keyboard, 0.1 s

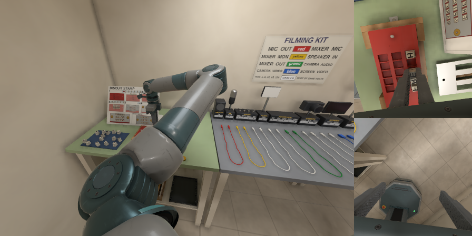R 445 269 56, 0 100 0, 50 0 -87, 128. L -141 441 640, 0 100 -1, 15 0 99, 15. Base. Head 60 31. Camera 526, 0 51 86, 100 0 0

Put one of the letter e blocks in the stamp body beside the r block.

L> f3 x15
